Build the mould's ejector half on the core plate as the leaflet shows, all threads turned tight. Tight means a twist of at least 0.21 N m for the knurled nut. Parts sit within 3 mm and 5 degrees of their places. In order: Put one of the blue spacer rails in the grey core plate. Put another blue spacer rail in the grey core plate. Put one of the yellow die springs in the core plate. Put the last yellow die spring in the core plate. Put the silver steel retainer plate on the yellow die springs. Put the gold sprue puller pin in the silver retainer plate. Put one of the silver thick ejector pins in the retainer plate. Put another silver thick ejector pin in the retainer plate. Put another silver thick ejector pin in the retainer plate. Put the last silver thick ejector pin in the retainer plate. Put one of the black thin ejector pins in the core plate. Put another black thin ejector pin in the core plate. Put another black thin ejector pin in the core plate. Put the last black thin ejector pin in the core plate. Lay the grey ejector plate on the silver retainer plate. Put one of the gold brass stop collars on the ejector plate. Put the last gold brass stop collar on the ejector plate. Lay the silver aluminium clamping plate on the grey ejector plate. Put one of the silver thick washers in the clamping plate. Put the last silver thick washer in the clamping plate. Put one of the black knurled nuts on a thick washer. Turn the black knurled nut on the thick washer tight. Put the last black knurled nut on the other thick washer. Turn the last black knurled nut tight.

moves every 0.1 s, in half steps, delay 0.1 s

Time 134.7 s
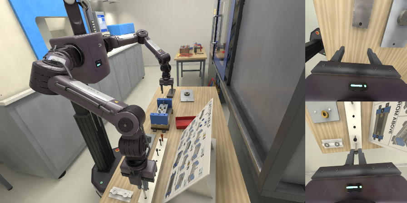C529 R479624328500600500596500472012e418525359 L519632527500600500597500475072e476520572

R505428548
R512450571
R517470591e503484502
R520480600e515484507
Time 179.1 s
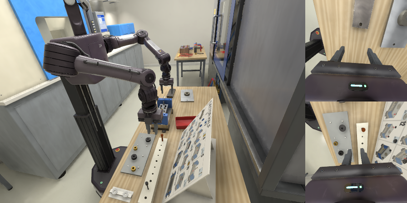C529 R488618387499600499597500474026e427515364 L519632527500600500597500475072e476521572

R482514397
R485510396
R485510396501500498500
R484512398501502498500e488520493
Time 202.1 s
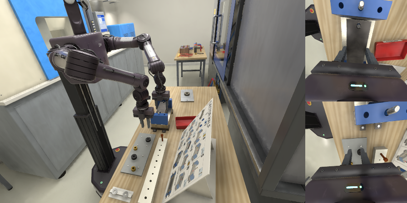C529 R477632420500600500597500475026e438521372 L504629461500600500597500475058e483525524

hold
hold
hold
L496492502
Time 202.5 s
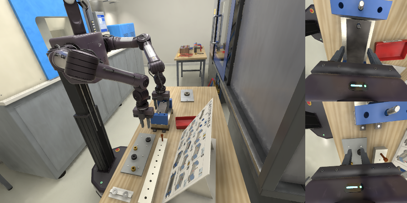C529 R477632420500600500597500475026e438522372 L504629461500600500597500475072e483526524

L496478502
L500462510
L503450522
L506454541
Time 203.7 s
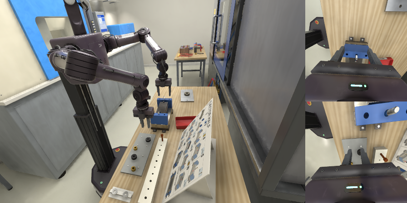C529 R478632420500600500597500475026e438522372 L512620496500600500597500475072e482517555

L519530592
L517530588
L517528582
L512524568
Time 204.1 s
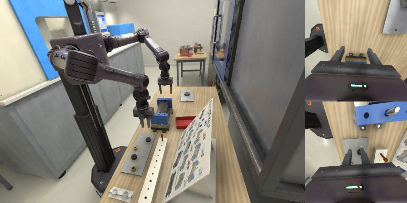C529 R477632420500600500597500475026e438522372 L516627516500600500597500475072e478518567

L508516547
L503508525
hold
L499498502
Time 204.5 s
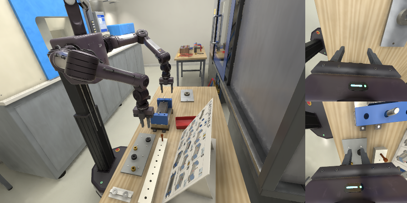C529 R478632420500600500597500475026e438522372 L518631527500600500597500475072e476520573

hold
hold
hold
hold
L498498496
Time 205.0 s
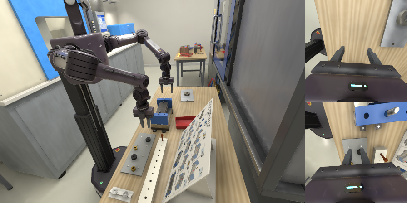C529 R478632420500600500597500475026e438522372 L519631527500600500597500475072e476520573

hold
hold
hold
B502503496
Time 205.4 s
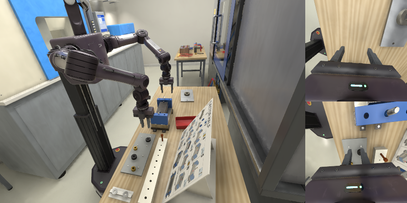C529 R478632420500600500597500475026e438522372 L519631527500600500597500475072e476520572

B508513483
B516526465
B524537450
B529544441
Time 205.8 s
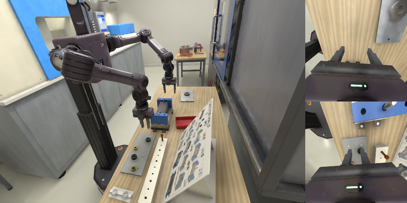C529 R477632419500600500595500468026e436522374 L527630522500600500595500468072e485520572

B531546439
B528542442
B523535451
B516525465
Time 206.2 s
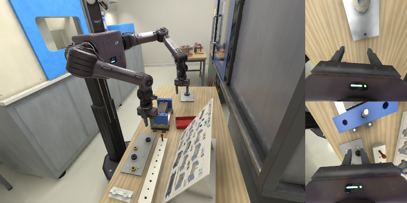C529 R483632420499600499587500451026e432522382 L550632513499600500587501451072e516520568

B508512483
hold
hold
hold
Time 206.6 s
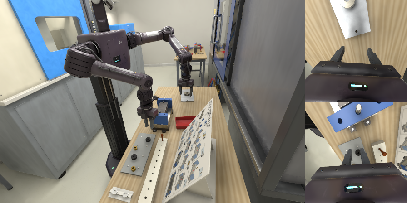C529 R482632419500600500585500447026e430522384 L554631508500600500585500447072e527520565

hold
hold
L502502501
hold
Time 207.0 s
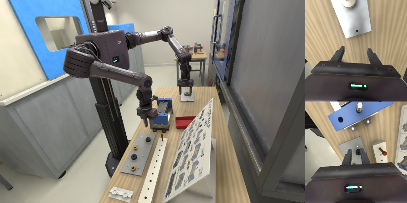C529 R482632419500600500585500447026e430522384 L554631508500600500585500447072e526520565

hold
hold
hold
hold
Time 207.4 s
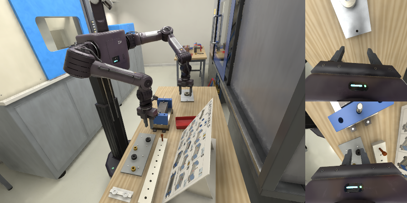C529 R482632419500600500585500447026e430522384 L553631508500600500585500447072e526520565

hold
hold
hold
R499500502
R500500503
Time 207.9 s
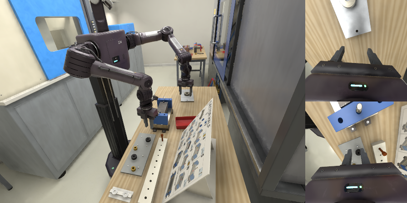C529 R483632419500600500585500447026e430522384 L554631508500600500585500447072e526520565

hold
hold
R497498500
R496498499500500500508
R487498490
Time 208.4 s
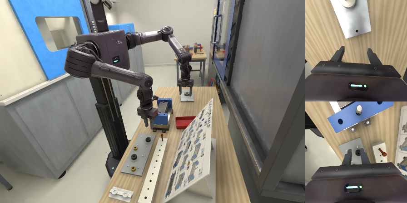C529 R483632419500600500585500447026e431522385 L554631508500600500585500447072e526520565

R476500479500498500500
R460502460
R447502445501498498500e430512475
R437504435501496498500e415516476
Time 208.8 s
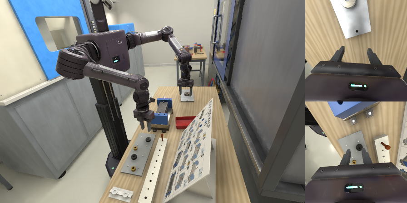C529 R477632412500600500585500448034e425522382 L554631508500600500585500447072e526520565

R435506431500496500500e415514481
R443512440500496500500e428518491
R458518456
R476526476
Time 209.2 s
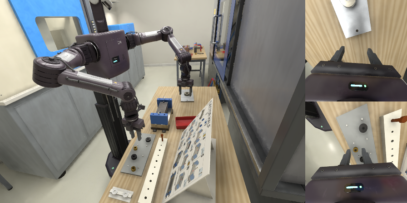C529 R464635398500600500587500451034e405525378 L553631508500600500585500447072e526520565

R487528490
R496524499
R499514502
R499506502
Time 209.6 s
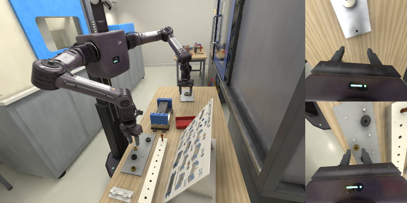C529 R462640396500600500587500451034e403528378 L554631508500600500585500447072e526520565

hold
hold
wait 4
R500498503
hold
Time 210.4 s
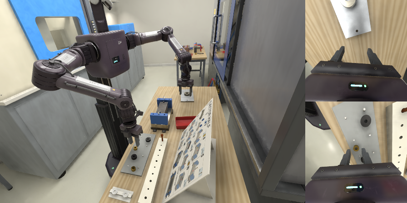C529 R462641396500600500587500451034e403528378 L554631508500600500585500447072e526520565

R499498502
hold
hold
R497506500
R497516500
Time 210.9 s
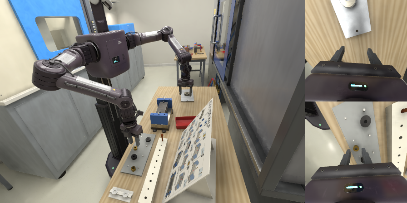C529 R462641396500600500587500451034e403528378 L554631508500600500585500447072e526520565

R499526502
R499532502
R499528502
R499520502
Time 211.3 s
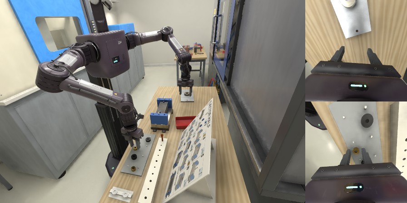C529 R462647396500600500587500451034e405530378 L554631508500600500585500447072e526520565

hold
R497500500
hold
hold
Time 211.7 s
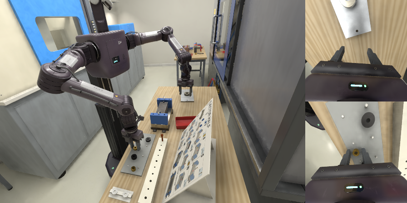C529 R462649396500600500587500451034e406532378 L554631508500600500585500447072e526520565

R499498502500498500466
hold
hold
hold
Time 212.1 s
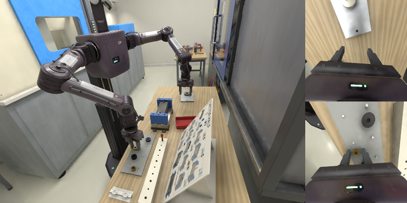C529 R462649396500600500587500451034e406532378 L554631508500600500585500447072e526520565

hold
hold
hold
hold
R500484503
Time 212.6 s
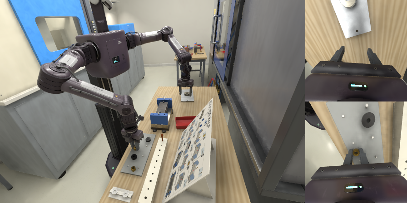C529 R462649396500600500587500451021e406532378 L554631508500600500585500447072e526520565

R504468508
R511452524e510482500
R520442542500496500500e524474501
R533440562500494500500e542480505
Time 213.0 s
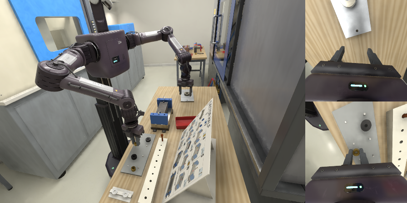C529 R464641399501600500588500452021e406529378 L553631508500600500585500447072e526520565

R541446576499494502500
R544448583499492502500
R544448583500492500500
R544448583501492498500
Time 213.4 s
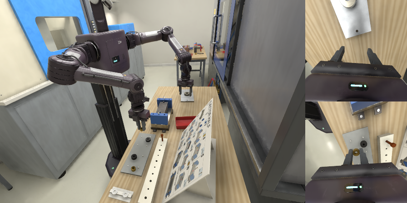C529 R473629416500600500590500457021e417525380 L554631508500600500585500447072e526520565

R544452583500492500500e576482527
R544458583500492500500e582480535
R547464586502494501500e583488543 Le501502496
R549476590502492501500e584498552
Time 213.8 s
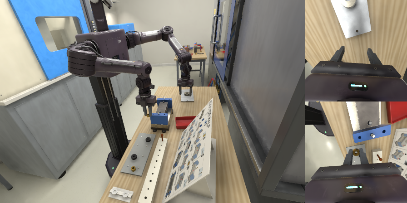C529 R484619434500600500593500462021e433522386 L554631508500600500585500447072e527520564

R547482591500492500500e584498562
R549482593501492498500e581476569
R549486593501492498500e574474574
R550486591501492498500e569480583
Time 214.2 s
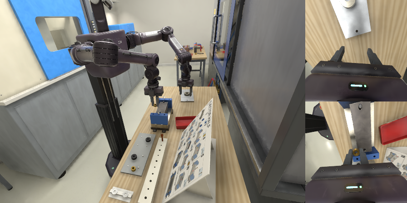C529 R495615455500600500595500468021e451519399 L554631508500600500585500447072e526520565

R547488589500492500500e561478587
R543492580501492498500e549488580
R536498570501492498500
R524508547
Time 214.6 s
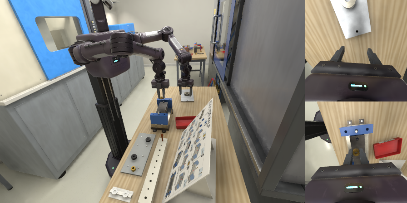C529 R506613474500600500596500474021e465514417 L554631509500600500585500447072e526520565

R510520523
R502522507
R497516500
R497506500
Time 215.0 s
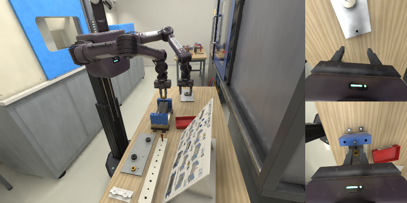C529 R509617479500600501597500475021e469518424 L554631508500600500585500447072e527520565

hold
hold
hold
hold
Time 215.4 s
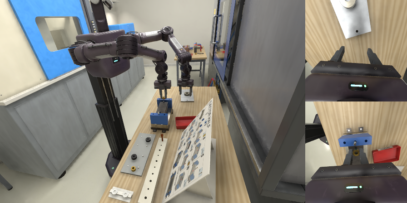C529 R509618479500600501597500475021e469518424 L554631509500600500585500447072e526520565

hold
hold
R497498498
R495500496
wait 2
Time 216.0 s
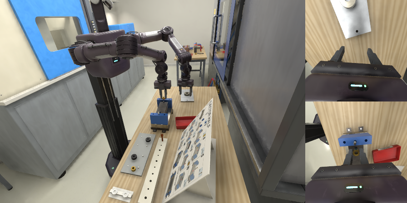C529 R509618479500600501597500475021e469518424 L554631509500600500585500447072e526520565

R496498499
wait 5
R497510498498498499500
R495520496
R495518496
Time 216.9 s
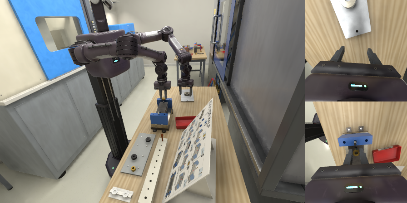C529 R509620479500600500597500476021e469519424 L554631508500600500585500447072e526520565

R497510498
R497506500
R497506500
R497506500
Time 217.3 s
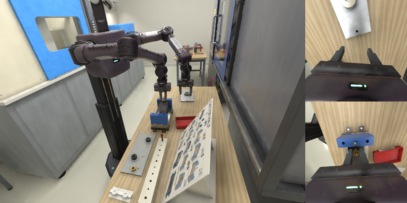C529 R509622478500600500597500476021e469521424 L554631508500600500585500447072e526520565

R496504499
R496502499
hold
hold
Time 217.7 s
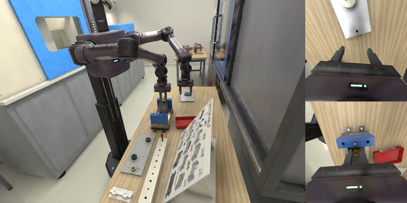C529 R508624478500600500597500476021e469521425 L554631509500600500585500447072e526520565

hold
R497504500
R497508500
R497508500
R498506499
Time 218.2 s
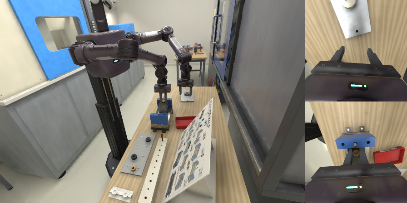C529 R508625478500600500597500476021e469522425 L554631508500600500585500447072e526520565

hold
hold
R496500499500500500513
hold
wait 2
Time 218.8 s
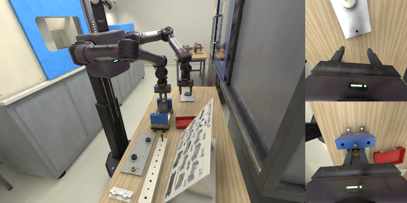C529 R508625478500600500597500476021e469523425 L554631509500600500585500447072e526520565

hold
R498500499
R498490499
R497476500
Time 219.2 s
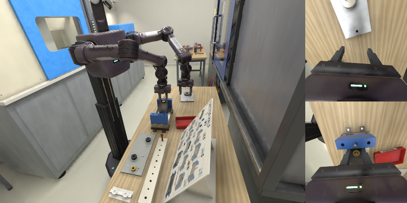C529 R508626478500600500597500476034e469523425 L554631509500600500585500447072e526520565

R493460492500504500500
R489450478500508500500
R479452455500512500500e476468456
R469468432500520500500e466478440
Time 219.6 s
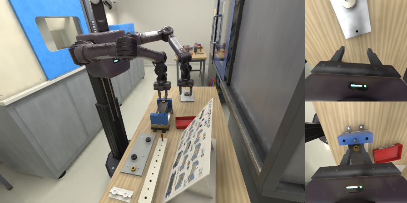C529 R508618476500600500596500473034e468519422 L554631509500600500585500447072e526520565

R463484415500528500500e456490430
R459492406500530500500e449494429
R459494404500532500500e440498427
R459496406500532500500e435498431
